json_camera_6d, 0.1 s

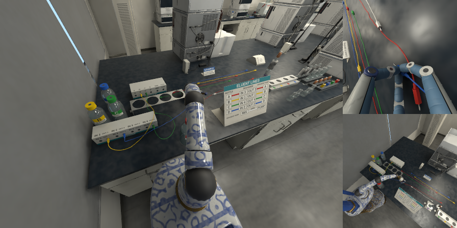R 264 -153 1064, 52 17 84, -56 80 19, 3, tips 0 -7 140, 10 2 142, -11 3 142. Base. Camera 718, 0 -66 -75
{"arm": {"position": [0.264, -0.153, 1.064], "rotation": [0.646, 0.570, -0.508, -0.564, 0.805, 0.187], "gripper": 0.003, "thumb": [0.000, -0.007, 0.140], "index": [0.010, 0.002, 0.142], "middle": [-0.011, 0.003, 0.142]}, "base": [0.000, 0.000, 0.000]}

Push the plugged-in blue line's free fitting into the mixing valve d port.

{"arm": {"position": [0.263, -0.153, 1.064], "rotation": [0.646, 0.570, -0.508, -0.563, 0.805, 0.187], "gripper": 0.000, "thumb": [0.000, -0.007, 0.141], "index": [0.001, 0.000, 0.137], "middle": [-0.002, 0.001, 0.137]}, "base": [0.000, 0.000, 0.000]}
